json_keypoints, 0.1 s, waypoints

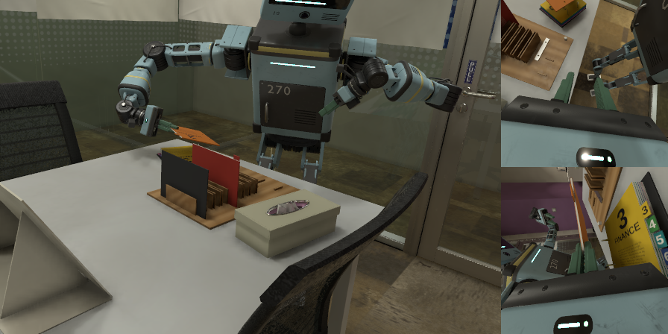R 363 -390 130, 7 98 -18, 19 -19 -96, 3. L 349 155 262, -23 -67 -71, -94 33 -1, 39. Base. Camera 1844 225 576, -92 -20 -34, -23 97 7
{"right": {"points": [354.9, -507.8, 151.7, 361.2, -387.9, 141.3, 365.6, -392.3, 118.8]}, "left": {"points": [376.5, 235.1, 347.2, 321.4, 164.8, 261.9, 376.9, 145.5, 262.2]}, "base": [0.0, 0.0, 0.000]}

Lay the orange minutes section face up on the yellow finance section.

{"right": {"points": [348.1, -518.7, 131.2, 355.2, -398.8, 123.2, 358.0, -401.9, 103.7]}, "left": {"points": [376.7, 234.0, 346.8, 321.5, 163.7, 261.4, 377.1, 144.4, 261.7]}, "base": [0.0, -0.2, 0.000]}
